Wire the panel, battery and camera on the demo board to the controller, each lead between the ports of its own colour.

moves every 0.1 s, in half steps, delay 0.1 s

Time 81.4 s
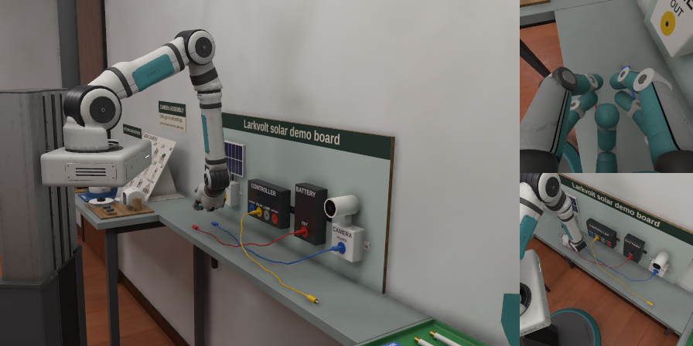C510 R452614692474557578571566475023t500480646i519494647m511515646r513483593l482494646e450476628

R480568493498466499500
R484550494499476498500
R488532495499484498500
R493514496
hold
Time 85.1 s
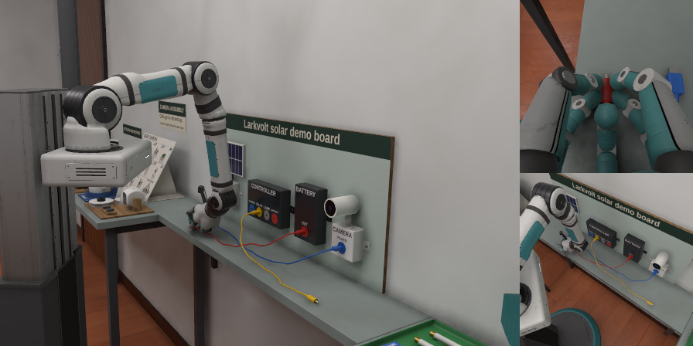C510 R442633699455559567575566493020t500480646i519494647m508511647r513483593l488496647e452498638

R506472490500506500500
R514456482500514500500
R521444472500520500500
R533434462499530498500
R542430456498538499500
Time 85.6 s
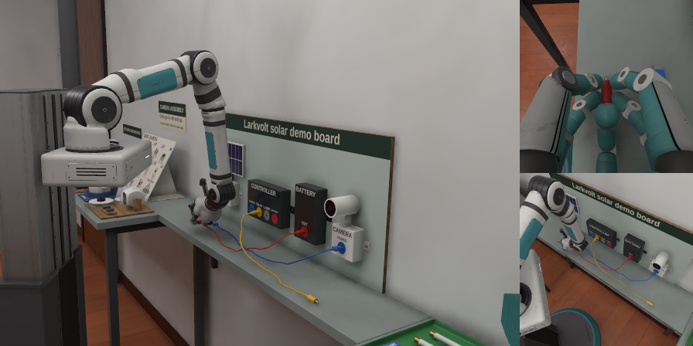C510 R446625696462559571574566486021t500480646i519494647m506513647r513483593l487498647e452488634

R547432450498542501500
R550436445500544500500
R551448443500546500500
R554458444498548499500
R555472444498550499500
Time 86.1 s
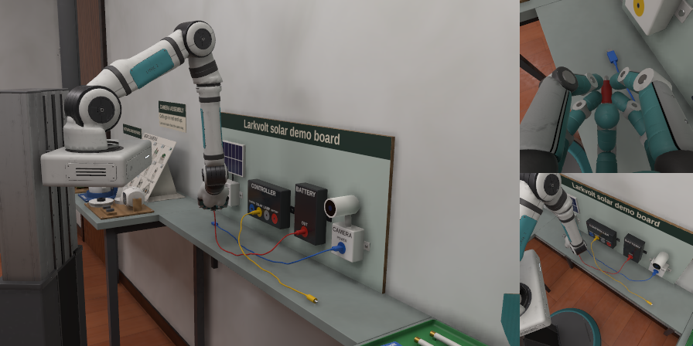C510 R460607682493560580562565457021t500480646i519494647m506513647r513483593l487498647e451469622

R555482442498550501500
R555494442498550501500
R557504443498550499500
R555510444498550499500
R555516444498550501500
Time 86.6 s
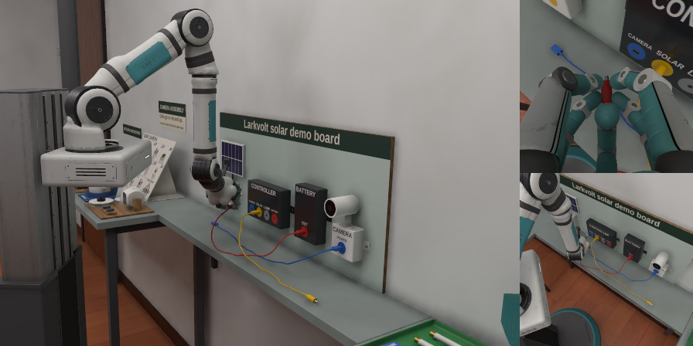C510 R477604667529562573535564432021t500480646i519494647m506514647r513483593l487498647e450464615

R555518444500550500500
R556516446499550498500
R555514450498548501500
R551510458498542501500
R542508470498532501500
